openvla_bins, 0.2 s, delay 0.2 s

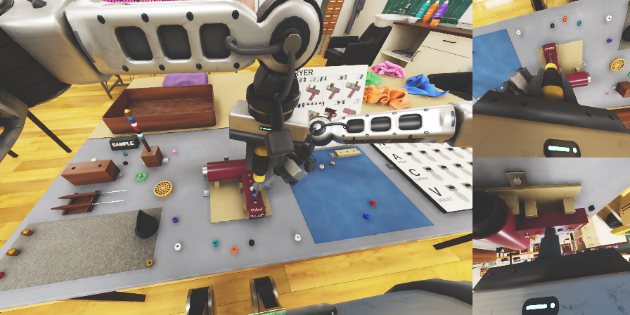R 62 79 447, -66 68 33, 38 68 -63, 0. L 49 15 315, 0 68 73, -96 -21 20, 29. Base. Head -8 47. Camera 455, 0 -68 -73

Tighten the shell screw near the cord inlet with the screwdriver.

128 128 128 128 128 128 0 127 129 127 128 65 61 45 128 128 128 128 128
